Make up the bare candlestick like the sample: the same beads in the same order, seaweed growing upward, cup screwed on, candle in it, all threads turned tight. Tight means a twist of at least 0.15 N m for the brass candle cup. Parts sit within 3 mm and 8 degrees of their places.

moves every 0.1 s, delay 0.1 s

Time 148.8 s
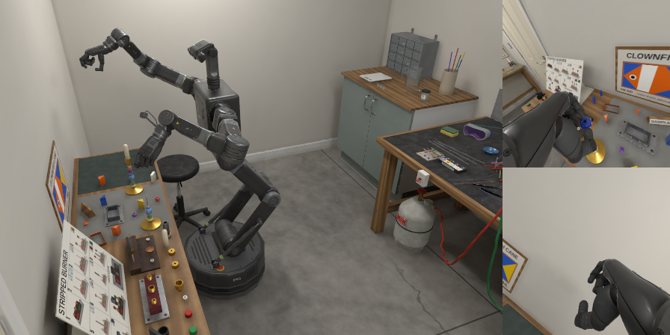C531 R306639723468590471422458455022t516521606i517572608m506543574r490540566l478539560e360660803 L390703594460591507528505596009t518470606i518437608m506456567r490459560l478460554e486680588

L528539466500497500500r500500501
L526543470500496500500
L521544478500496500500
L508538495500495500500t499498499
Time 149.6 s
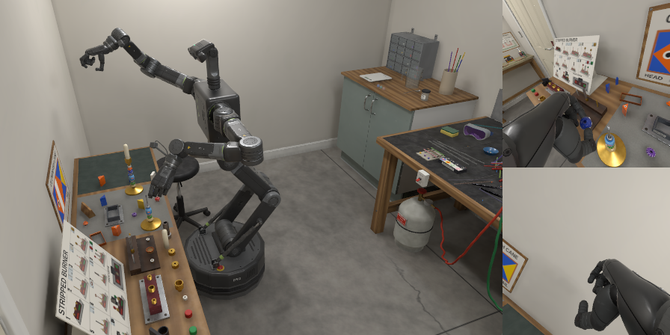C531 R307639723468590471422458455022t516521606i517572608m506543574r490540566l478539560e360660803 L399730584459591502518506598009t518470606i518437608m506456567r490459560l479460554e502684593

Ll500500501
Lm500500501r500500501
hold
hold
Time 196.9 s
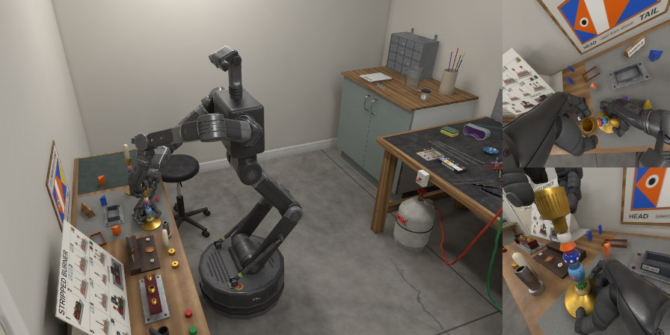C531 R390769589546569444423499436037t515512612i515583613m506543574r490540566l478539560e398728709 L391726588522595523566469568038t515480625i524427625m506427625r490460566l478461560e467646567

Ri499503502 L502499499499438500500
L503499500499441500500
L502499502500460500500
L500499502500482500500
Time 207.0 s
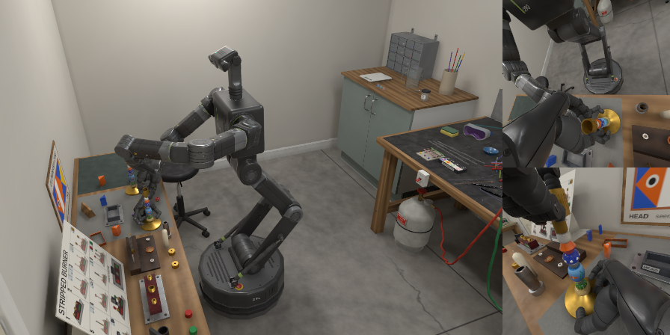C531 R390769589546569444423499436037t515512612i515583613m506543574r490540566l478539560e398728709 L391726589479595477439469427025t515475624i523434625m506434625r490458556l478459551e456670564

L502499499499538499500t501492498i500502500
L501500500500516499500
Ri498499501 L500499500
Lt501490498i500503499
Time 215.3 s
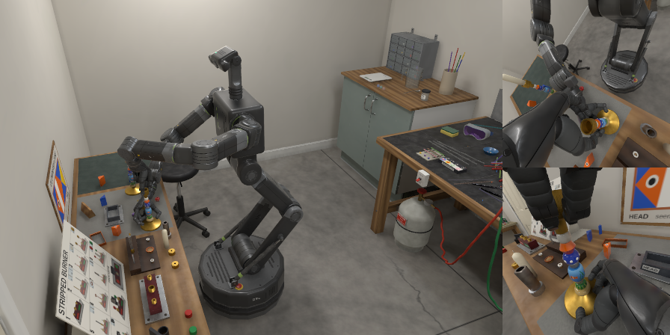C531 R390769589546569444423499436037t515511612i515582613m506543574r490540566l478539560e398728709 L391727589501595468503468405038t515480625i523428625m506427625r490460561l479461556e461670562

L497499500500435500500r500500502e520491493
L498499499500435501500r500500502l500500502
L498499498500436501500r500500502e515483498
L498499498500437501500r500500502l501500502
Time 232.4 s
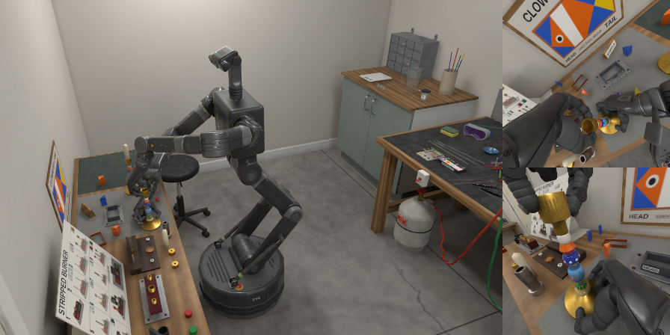C531 R390768589546569444423499436037t515511613i515582613m506543574r490540566l478539560e398728709 L390727588530595507592469524024t516474624i524434626m506435625r490457556l478458551e470659560

L502500506501562499500
Ri499500501 L503500505501562499500t499478493
Rt496502500 L504499505501563499500
Ri499501501 L505499504500563499500e485511504
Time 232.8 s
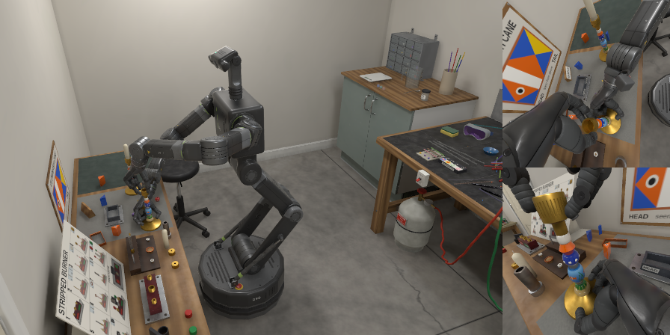C531 R390769589546569444423499436037t516511613i515582613m506543574r490540566l478539560e398728709 L390727588523595480574469441024t517474624i524434626m506436625r490457556l478458551e467667559

L505500504500565499500t497479493e481508507
L506500503500566498500e479507509
Ri498501501 L507500502500567498500e478507510
L506499500500566498500t494479493m500508496e479504511
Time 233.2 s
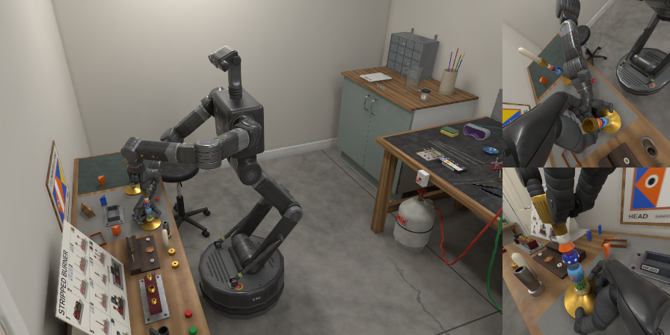C531 R390769589546569444423499436037t516511613i515582613m506543574r490540566l478539560e398728709 L390727589503595469514469406023t519473624i524434626m506436625r490457556l478458551e462669561

L506499499499565498500e480503511
L506499498499563498500t492479493i499514496e483502510
L504500498499558499500e488499508
Ri498502501 L503500497499549499500t490480493e492498506
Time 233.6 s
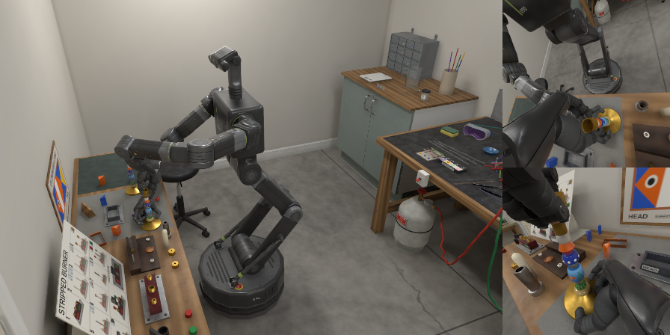C531 R390769589546569443423499436037t516511613i515582613m506543574r490540566l478539560e398728709 L390727589478595478438469428023t520473624i524434626m505437625r490457556l478458551e455671565

Rt495502499 L503499497498542499500
R501509503 L502499497498537499500t488480493
L501499497498531500500
L501499498499519500500
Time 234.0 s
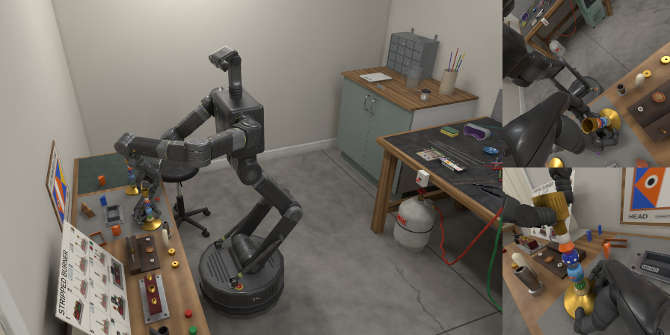C531 R390769589546569443423499436036t516511612i515582613m506543574r490540566l478539560e399728709 L391727589470595493408469475023t516473624i525434626m505437625r490457556l478458551e453671566

L500499498499508500500
Ri499502501 Lt504484495i497514496m501506497
Lt508486497i497514496
Lt507489498i498512497m500505498
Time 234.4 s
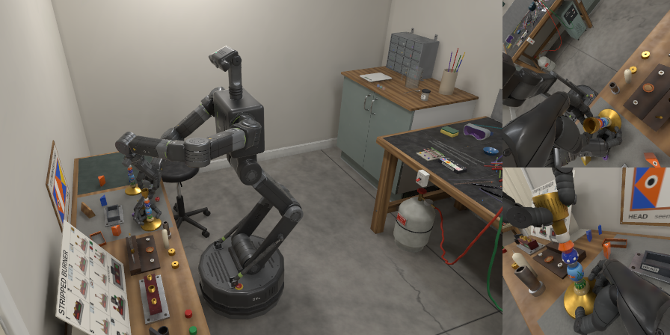C531 R390768589546569443423499436036t516512612i515582613m506543574r490540566l478539560e398728709 L391727589470595498405470491016t506468622i524435625m506439624r490457556l478458551e452671567

L499499498499499501500t502495499i500505499m500502499
L500499498499498501500t499500499i501500500m499499500
L500499498500497501500t499500500i500499500m500498500
Rt495500500 L499499498500495501500t500501500i500498500m500498500
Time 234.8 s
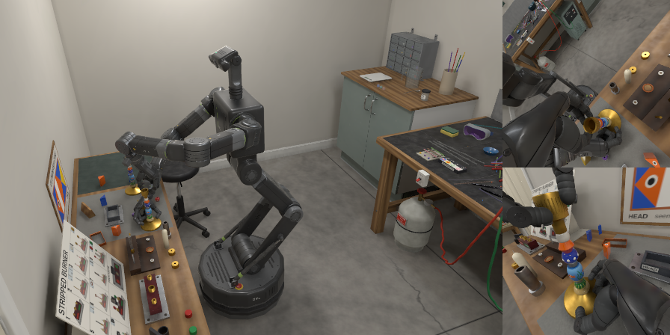C531 R390769589546569444423499436036t516512612i515583613m506543574r490540566l478539560e398728709 L391727589470595497405470491018t505469622i525434626m506439625r490457556l478458551e452671567

L499499499500479501500t501501500i500498500m500498500e502498499
Rt496500501 L499499501499459501500t502504500i500496500m500496500
L499499502500443500500t507509501i499494499m500490499r500503503l500501501e506498496
Ri498502502 L498499502500438500500t511509502i499496500m501490500r500502506l501502505
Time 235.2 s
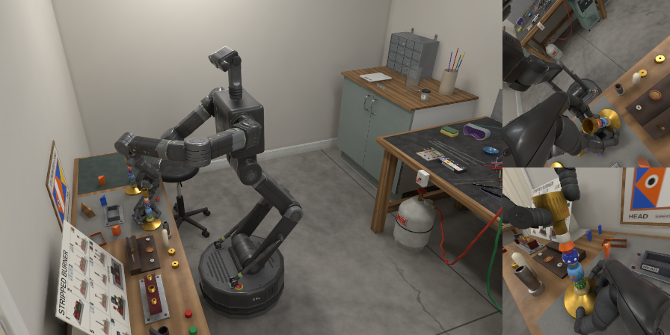C531 R390769589546569444423499436036t515512612i515583613m506543574r490540566l478539560e398728709 L391727589471595489411469467025t504473622i525431626m506435625r490457556l478458551e453670566

L498499502500455500500i499498500m501494500r500501505l500502504
L499500501500478500500t504501501m500499501r500500503l500500504
Lm500501500r500500502l500501504
L500499501t501498500m500501500r500500502l501501504
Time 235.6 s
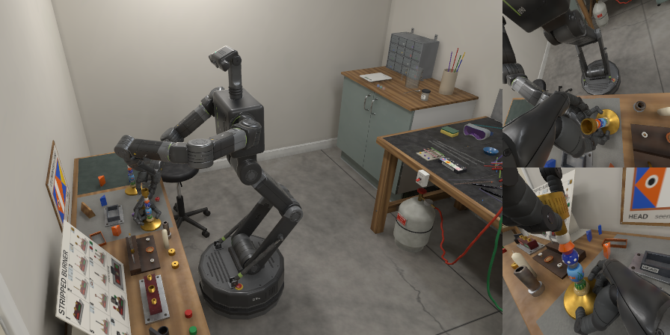C531 R390769589546569444423499436036t515512612i515582614m506543574r490540566l478539560e398727709 L391727588482595474445469423040t514481624i524427626m506426625r490459561l478460555e455671565

Rt496500500 Lr500500502
Ri497503501 Lt501495500i500505500m500504500r500500503
Lm500505500l500500501
Lt500496500i500506500m500505500
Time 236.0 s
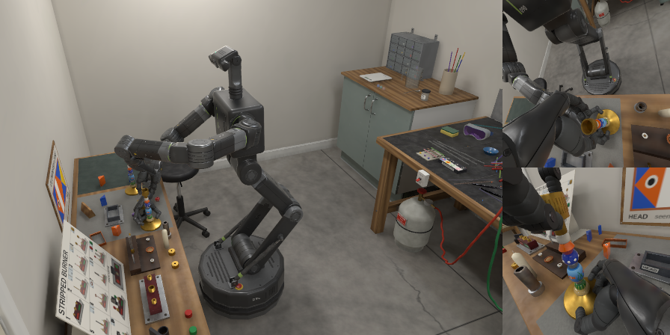C531 R390769589546569444423499436036t515512612i515582614m506543574r490540566l478539560e398728709 L391727589482595475445469422036t515479624i524428626m506428625r490460564l479461559e456671564

Ri498503500 Lt500499500i500506500m500505500
Lt500501500i500506500m500505500
Li500501500m500505500
Lt500495499i499503499m500501499
Lt501483496i499508497m500505497r500500498l500499498
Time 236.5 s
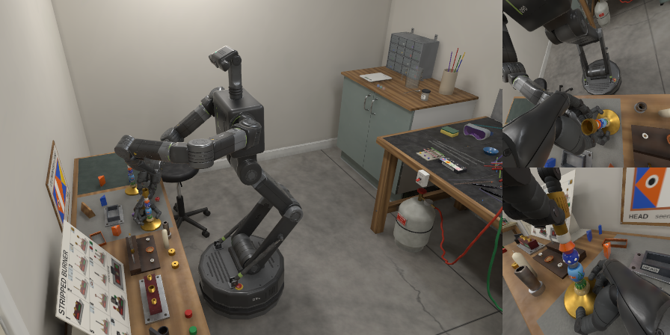C531 R390769589546569444423499436036t515512612i515583613m506543574r490540566l478539560e398727709 L391727589482595475445469422027t515477624i524434626m506435626r490459566l479461560e456671564

Lt502478494i498511496m500509496r500500497l501500497
Ri498502501 Lt502481495l501499497
L500499501500503500500t502481495i498511497r500500497l501499497
L501498501500512500500r500500497
L501498500500520500500l500500498
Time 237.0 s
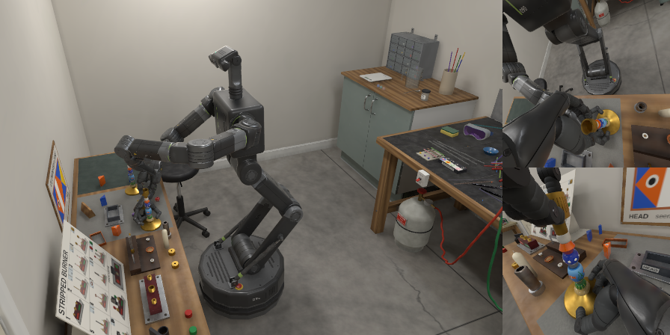C531 R390769589546569444423499436036t515512612i515583613m506543574r490540566l478539560e398727709 L391727589482595475444469423024t515475624i523436625m506435625r491459562l479460556e456671564

Rt496499500 L502498500500524500500t501478494i499512497m499510496r499500497l500500498
L502498500499525500500t499476492i498514496m499511495l500500498e497497503
L502498500499525500500t498473491i498516495m500512495r500499497l500499498
Ri498503502 L502498500499522500500t496474491r500499498l500499498
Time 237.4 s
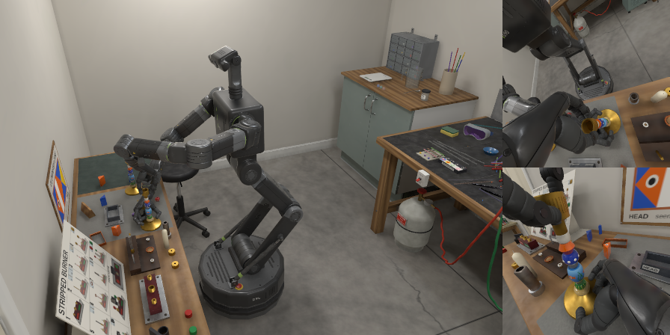C531 R390769589546569444423499436036t515511612i515582613m506543574r490540566l478539560e398728709 L391727589475595482425469442023t520474624i524435626m505436625r490460559l479460554e454671565

L501498500500513500500t494474491
Lt492474491r500499499l500499499
Rt496500500
L500498500499501500500t490474490r500499499
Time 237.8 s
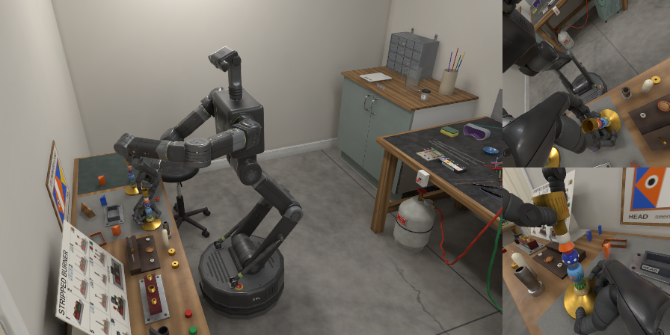C531 R390769589545569443423498436037t515511612i515582613m506543574r490540566l478539560e398728709 L391727589473595487415470457023t521473624i524435626m505436625r490458556l478458551e453671566

Rt496501500
Lt492478493i498513496m500510496
L501499501t496491498i499506499m500505498
L501499501499499501500t501501500i500499500m501500500
Ri498504501 L500499501499498501500t500501500m501499500
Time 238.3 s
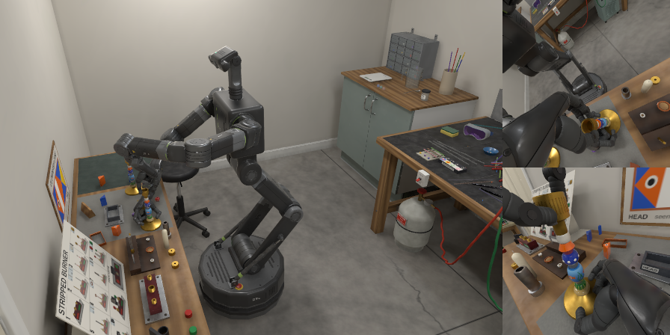C531 R390769589545569443423498436036t515511612i515582613m506543574r490540566l478539560e398728709 L391727588473595487415470457023t521474624i524435626m505436625r490458556l478458551e453671566

L500499501499497500500t500502500i500498500m500498500
L499498502500484500500t499502500i500498500m500498500
L499496503500467500500t499504500i500495500m500495500r500500501e506496497
L498493503500453500500t496510500i500490500m500489500r500501502l500500503e509496495
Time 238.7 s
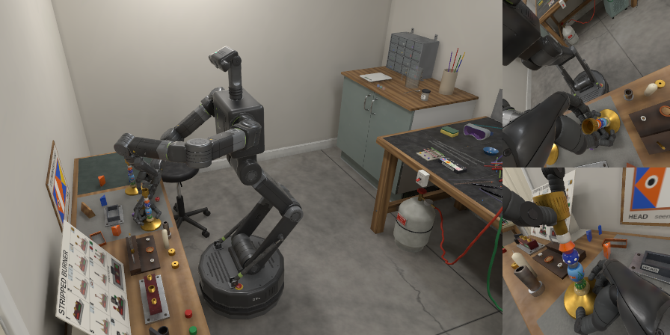C531 R390769589546569443423498436036t515512612i515582613m506543574r490540566l478539560e398728709 L391727589474595483422469445029t522477624i524432626m505433626r490458556l478458551e454671566

L498489502500448500500t495508500m501490500r500502506l501502505e512492494
Ri498504502 L497484502500446500500t495504500r500501504l501503504
L497480501500446500500r500501503l500502504
L497484501500445500500t498499500r500500502l500501503
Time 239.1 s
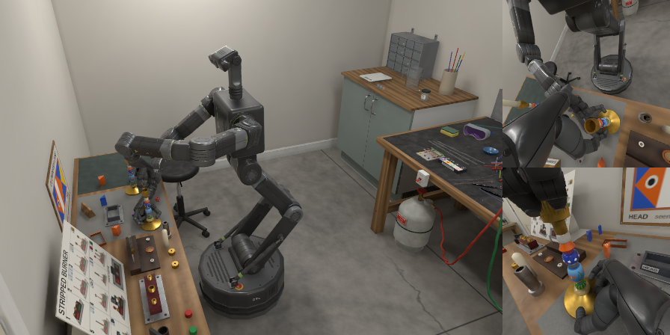C531 R390769589546569443423498436036t515512612i515582613m506543574r490540566l478539560e398728709 L391722589492595470475469408047t517484624i524423626m506423626r490459561l479460556e458668564

L497491501500447501500l500500502e517491493
L498497501501462500500r500500502l501500502
L499498501501482500500r500500502
Lr500500502
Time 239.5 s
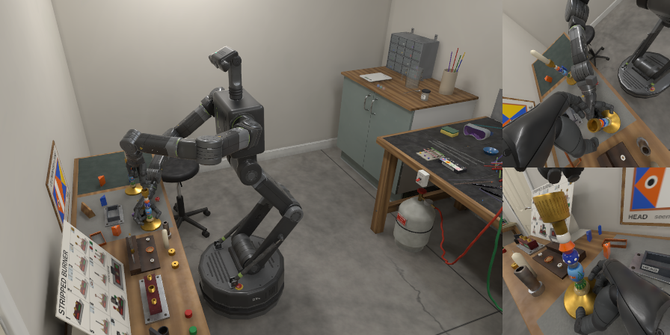C531 R390769589545569443423498436036t515512612i515582614m506543574r490540566l478539560e398728709 L391719589510595471532469410046t515484624i524423626m506423626r490460564l479461559e464665561

Ri498504501 Lr500500502
hold
R501506503 L501498498500498501500
R501498503 L505492493503492502500
R497491506 L510487486505487503500
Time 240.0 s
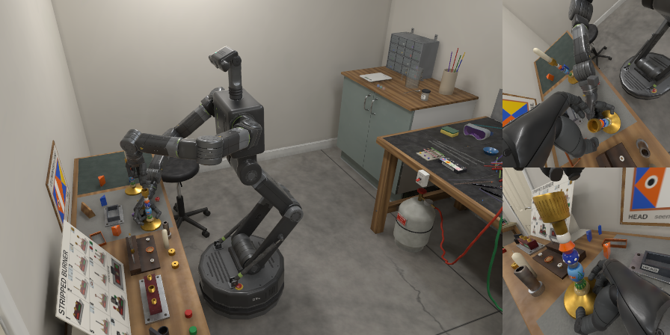C531 R390769589546569444423499436036t515512612i515583614m506543574r490540566l478539560e398728710 L391718588511595472535470411046t515484624i524423626m506423626r490460566l479461560e466665560

R490485514 L515488481507483503500
R484479522t501499500i500498499 L518492478507482504500
R481477526502499502500t503499501i501497499 L521499475507482504500
R485474528505499504500i501497499 L523506470506482505500e542511488
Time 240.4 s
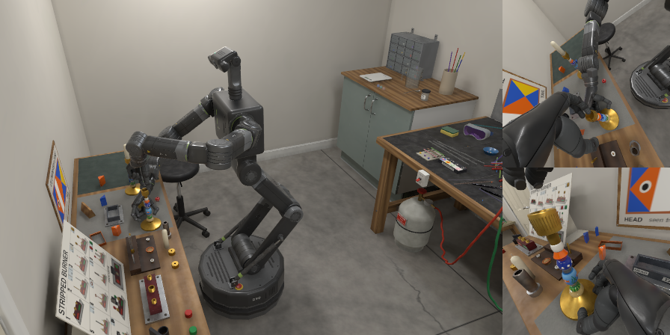C531 R387764593546570445423500436037t512512612i514586615m506543574r490540566l478539560e395726714 L395715582511598482552479418046t515484624i524423626m506423626r490460566l479461560e475667556

R496471532509500507500 L525516465506482505500
R506471538511500509500 L526523463505483506500
R510475547511500510500e487486534 L527532462505483505500
R510480552510499509500 L525535465504485505500
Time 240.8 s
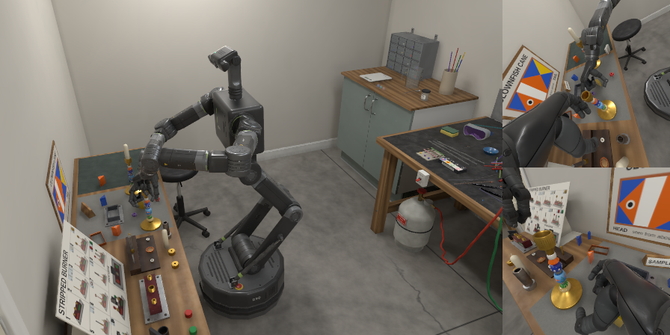C531 R384754606540578452423500436037t515511613i515583614m506543574r490540566l478539560e389718724 L404721569508599492572489431046t515484624i524423626m506423626r490460566l479461560e493673552

R509483557509500507500 L522537467503486505500
R508484557508500506500 L518534473502489505500
R506484557508499506500 L514528479502491503500
R506484555508499506500 L509518487501494502500
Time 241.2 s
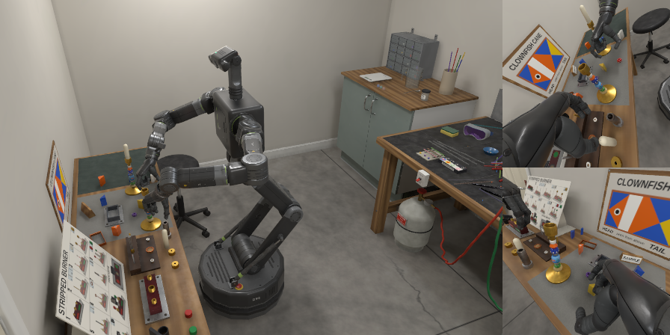C531 R387748627530587462423499437037t515511613i515583614m506543574r490540566l478539560e385713740 L413735555502600499584498446046t515484624i524423626m506423626r490460566l479461560e506680551

R504482554507499505500 L504508494
R503484548506500504500
R501486537505499503500 L501499501
R501491524504499502500
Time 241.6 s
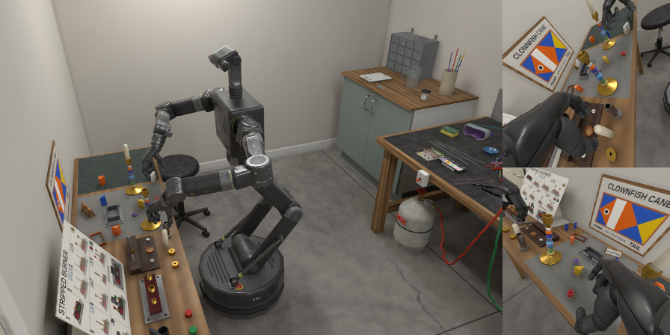C531 R388741647524592470423499436037t515511613i515583614m506543574r490540566l478539560e385706756 L415740552500600500587500450046t515484624i524423626m506423626r490460566l479461560e509682551

R500494512
R500498505501500501500
hold
hold
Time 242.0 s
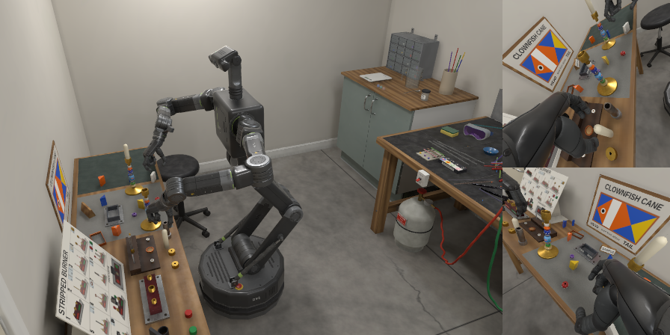C531 R389739654522594474423500436037t515511613i515583614m506543574r490540566l478539560e385704761 L415740552500600500587500450046t515484624i524423626m506423626r490460566l479461560e509682551

hold
hold
hold
L500499502
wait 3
L500507501t500495500i500506500m500505500
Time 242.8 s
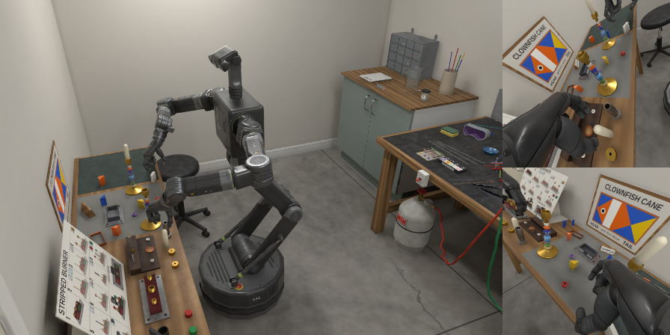C531 R389739654522594474423500436037t515511613i515583614m506543574r490540566l478539560e385704761 L415740552500600500587500450046t515484624i524423626m506423626r490460566l479461560e509682551

L500516501i499504499m500503499
L501525501t501486498i499508499m500507498r500500498l500500498
L501528501t499500500i500502500m500501500r499500500l499500500
L500527501t500492498i500505499m500505499r500500499l500500499
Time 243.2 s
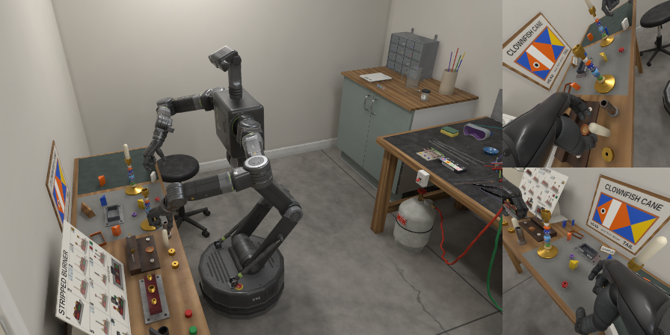C531 R389739654522594474423500436037t515511613i515583614m506543574r490540566l478539560e385704761 L415749552500600500587500450030t516474624i523430625m506428624r490460565l479461559e508683551

L500523501t499504501i500498500m500499501r500500501l500500501
L500518501
L501514501m500498501e496499499
hold
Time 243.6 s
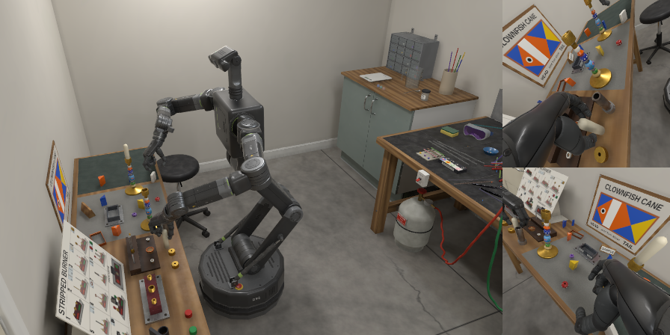C531 R389739654522594474423500436037t515511613i515583614m506543574r490540566l478539560e385704761 L415757552500600500587500450034t515477625i523428625m506428625r490460566l478461559e506684551

L500501502
hold
hold
L501499501
hold
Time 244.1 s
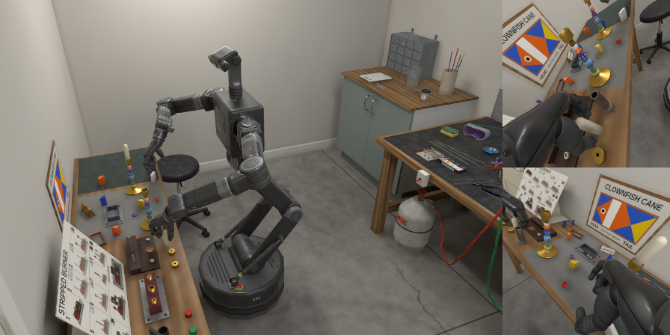C531 R388739654522594474423500436037t515511613i515583614m506543574r490540566l478539560e385704761 L415758552500600500587500450035t515478625i523428625m506428625r490460566l478461560e506684551

hold
L501499500
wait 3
Lt500496500i500502500m500503500
Lt500494500i500504500m500505500
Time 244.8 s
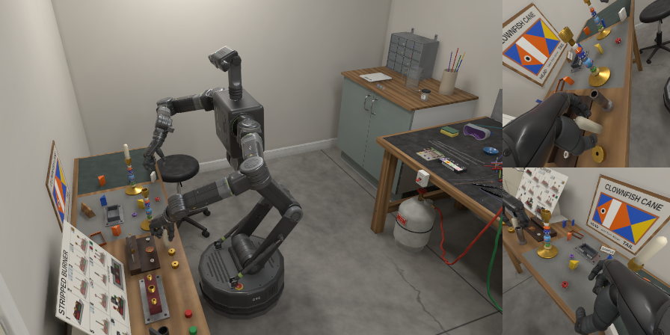C531 R389739654522594474423500436037t515511613i515583614m506543574r490540566l478539560e385704761 L415758552500600500587500450035t515478625i523428625m506428625r490460566l478461560e506684551

Lt500494500i500504500m500505500
Lt500494500i500504500m500505500
Lt500495500i500504500m500505500
Lt500495500i500504500m500505500
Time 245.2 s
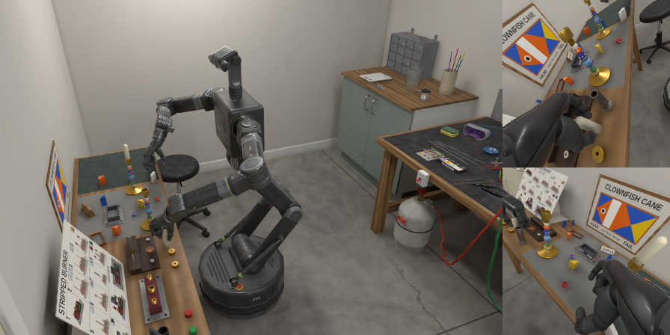C531 R389739654522594474423500436037t515511613i515583614m506543574r490540566l478539560e385704761 L415758552500600500587500450022t515470625i523433625m506434625r490460566l478461560e506684551

Lt500495500i500504500m500505500
Lt500500499i500504500m500501499
Lt500500499i500504500m500500499
Li500505500
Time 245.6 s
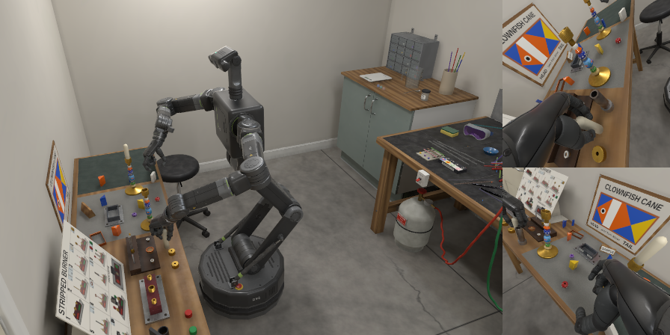C531 R389739654522594474423500436037t515511613i515583614m506543574r490540566l478539560e385704761 L415758552500600500587500450017t515469625i524438625m506437626r490460566l478461560e506684551

Lt501492498i500501499m500504499
Lt501486496i499503498m500506498r500500497l501500497
L500497501t501489498i499501499m500504499
L500490502t501490498i499504499m500505499r500500497
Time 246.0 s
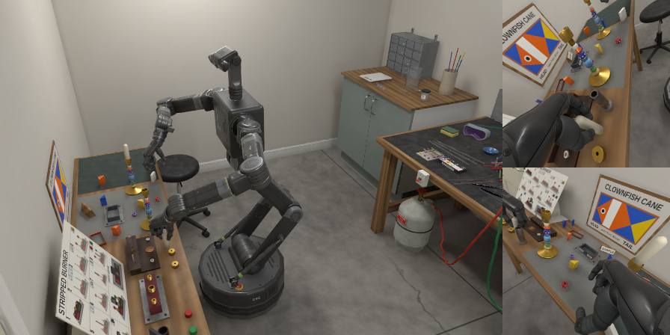C531 R389739654522594474423500436037t515511613i515583614m506543574r490540566l478539560e385704761 L415758552500600500587500450014t515467624i524438625m506438625r490460564l479461558e506684551

L499481502t501489497i499505499m500506498r500500497l501500497
L493472503t501488496i499506498m500507497
L487467504i499506498r500500497
L479461507m499508497r500500497l500500498
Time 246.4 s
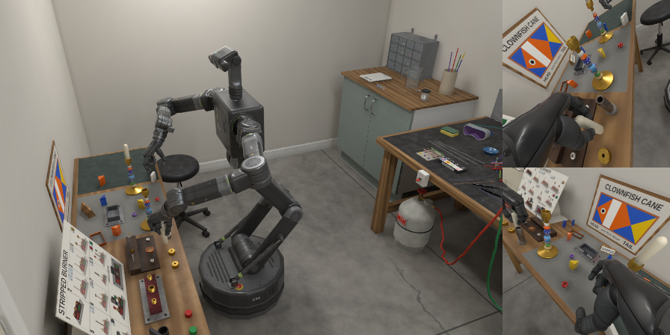C531 R389739654522594474423500436037t515511613i515583614m506543574r490540566l478539560e385704761 L413750552500600500587500450014t515466624i523438625m507438625r490460561l479461555e506683551

L474457510t501487496l500500498
L472454515i499506498r500499498l500499498
L472454519e477485501
R501499501 L474455524t501486496r499499499l500499499e479481502
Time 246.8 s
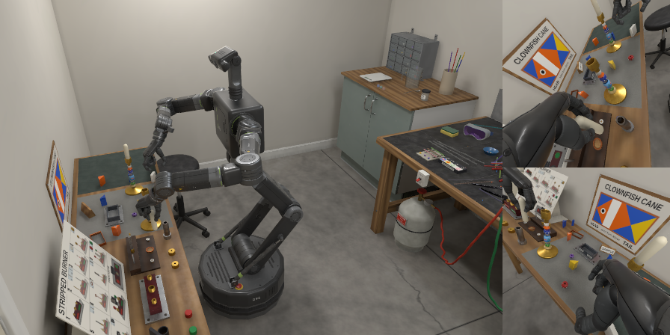C531 R388739654522594474423500436037t515511613i515583614m506543574r490540566l478539560e385704761 L403734556500600500587500450013t515466624i523438625m506438625r491460558l479460552e500680551

L476458527r499499499l500499499
L478460532i499507498m500508497
L480462535r500499499l500499499
L482466537t501485495r500498499
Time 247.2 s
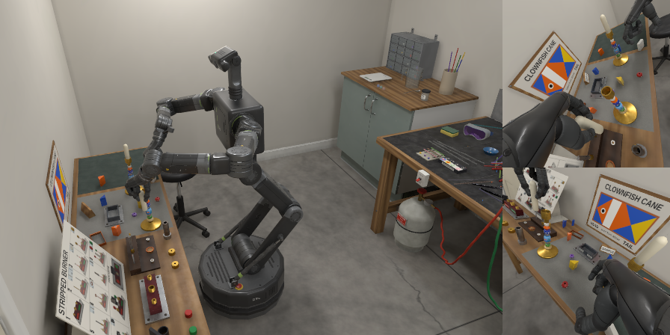C531 R389739654522594474423500436037t515511613i515583614m506543574r490540566l478539560e385704761 L394718567500600500587500450013t515466624i523438625m506438625r490459557l479459551e492673552

L484470537
L488479532m500508496
L492487524t501484495m500509496e489490504
L496494514e493492503
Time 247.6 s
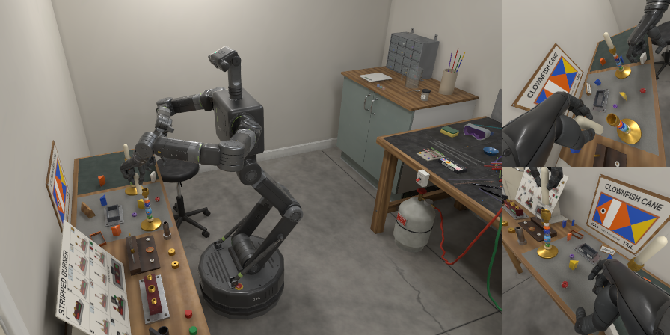C531 R388739654522594474423500436037t515511613i515583614m506543574r490540566l478539560e385704761 L388708581500600499587499450013t515466624i524438625m506438625r490457556l478458551e483667554

hold
hold
hold
L505500508
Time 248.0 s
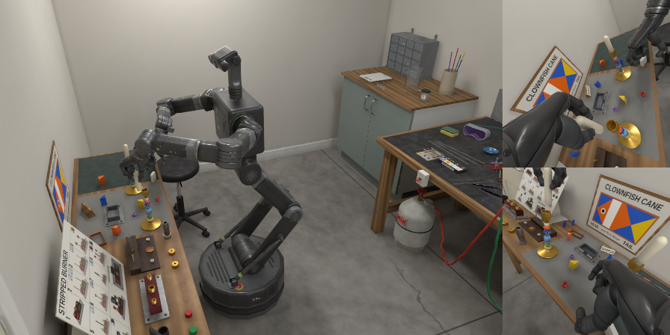C531 R389739654522594474423500436037t515511613i515583614m506543574r490540566l478539560e385704761 L387708582500600500587500450013t515466624i524438625m506438625r490457556l478458551e483665554

L509501515
L510503518
L508504514
L505505509
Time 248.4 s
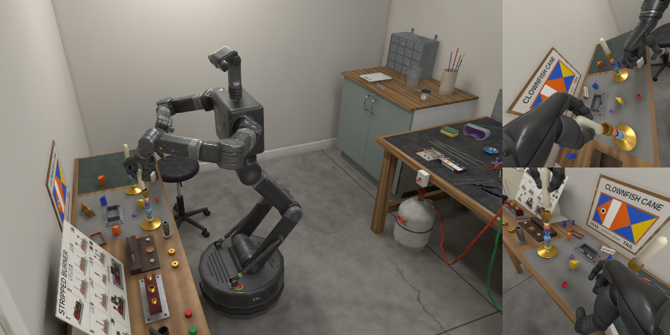C531 R389739654522594474423500436037t515511613i515583614m506543574r490540566l478539560e385704761 L390709586500600499587500450013t515466624i524438625m506438625r490457556l478458551e484666554

L502506504
L501507502
L501507501
L501504501
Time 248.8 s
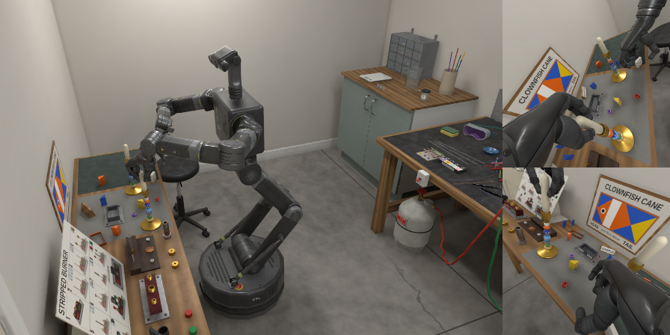C531 R388739654522594474423500436037t515511613i515583614m506543574r490540566l478539560e385704761 L391712588500600500587500450013t515466624i524438625m506438625r490457556l478458551e485667554

hold
hold
L501503502
L501507502
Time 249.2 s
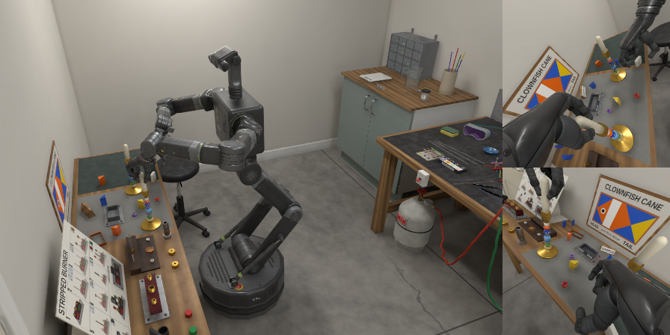C531 R389739654522594474423500436037t515511613i515583614m506543574r490540566l478539560e385704761 L391713588500600500587500450013t515466624i524438625m506438625r490457556l478458551e485667553

L501509502
L501508501
L501505501
hold
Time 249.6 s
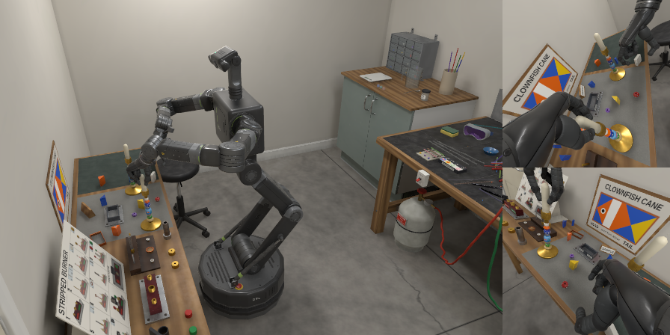C531 R389739654522594474423500436037t515511613i515583614m506543574r490540566l478539560e385704761 L391716588500600500587500450013t515466624i524438625m506438625r490457556l478458551e485668553

hold
hold
Lt500488496i499506498m500507497
Lt500496499i500502499m500502499
Lt500501500i500499500m500499500
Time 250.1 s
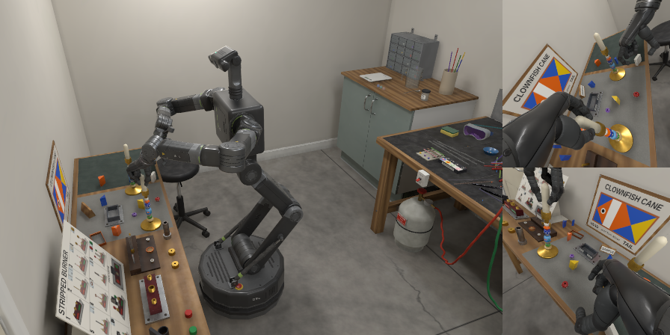C531 R389739654522594474423500436037t515511613i515583614m506543574r490540566l478539560e385704761 L391716588500600500587500450013t515466624i524438625m506438625r490457556l478458551e485668553

L501499501t500501500i500498500
L501491501t500501500i500498500m500498500
L500480501t500502500i500497500m500497500
L500467502t500507500i500494500m500494500r500501501l500501501e499487503
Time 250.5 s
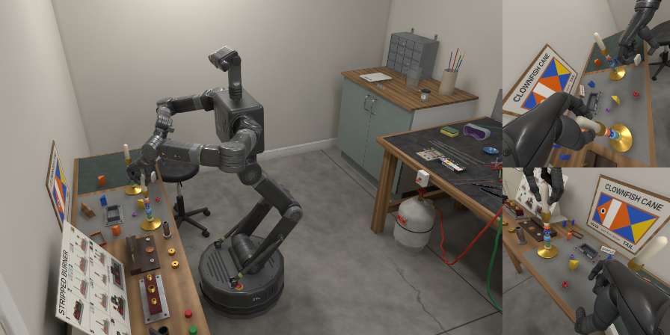C531 R389739654522594474423500436037t515511613i515583614m506543574r490540566l478539560e385704761 L391716588500600500587500450017t515469625i524436625m506437625r490457556l478458551e485668553

L502461503t500512499i500489500m500490500r500500503
L510461506t500512499i500490500m500490500r500501504l500502505
L520468509t500508500r500502507
L534477514
